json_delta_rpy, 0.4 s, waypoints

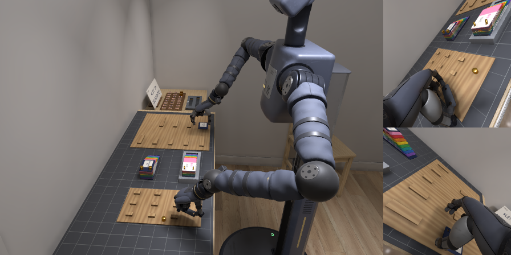R 379 -351 82, 0 0 -100, 100 -4 0, 67, tips 15 6 125, 23 88 126, 6 88 125, -9 40 66, -21 39 59. L 422 306 50, 0 1 -100, -86 50 0, 33, tips 15 -14 110, 15 -79 110, 6 -44 68, -10 -41 61, -22 -40 55. Base. Camera 390 1066 802, 3 -88 -47, -100 -3 0

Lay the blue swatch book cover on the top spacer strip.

{"right": {"position": {"x": -10.2, "y": -74.4, "z": -20.8}, "rotation": {"roll": 0.0, "pitch": 0.0, "yaw": -0.2}, "thumb": {"thumb_x": 0.0, "thumb_y": -0.1, "thumb_z": 0.0}, "index": {"index_x": -0.1, "index_y": -0.2, "index_z": 0.0}, "middle": {"middle_x": 0.0, "middle_y": 0.2, "middle_z": 0.0}, "ring": {"ring_x": 0.0, "ring_y": 0.1, "ring_z": 0.0}, "little": {"little_x": 0.2, "little_y": -0.1, "little_z": 0.0}}, "left": {"position": {"x": -0.1, "y": 0.1, "z": -0.6}, "grip": 0.19, "thumb": {"thumb_x": 0.0, "thumb_y": -2.4, "thumb_z": -0.8}, "index": {"index_x": 0.2, "index_y": 2.8, "index_z": -0.7}, "middle": {"middle_x": 0.0, "middle_y": 0.0, "middle_z": 0.7}, "ring": {"ring_x": -0.1, "ring_y": 0.8, "ring_z": 0.6}, "little": {"little_x": 0.4, "little_y": 0.4, "little_z": 0.2}}}
